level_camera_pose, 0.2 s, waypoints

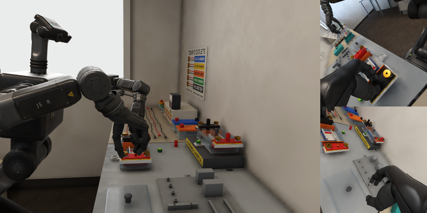R -77 250 619, 0 100 0, 80 0 60, 33, tips 15 22 124, 24 70 125, 7 71 125, -10 40 66, -21 39 59. L -122 343 1133, 0 100 0, 12 0 99, 12, tips 15 -33 124, 24 -60 125, 6 -60 125, -10 -40 64, -21 -39 58. Base. Camera 442, 0 19 98, 100 -3 0
R481562405500600500580500560033t500500500i500500500m500500500r500500500l500500500 L469586533500600500512500599012t500500500i500500500m500500500r500500500l500500500 B500500500

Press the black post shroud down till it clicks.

R481563405500600500580500560033r500500499l499500500 L469586533500600500512500599000t500495499i500503500m500504499r500500497l500500498
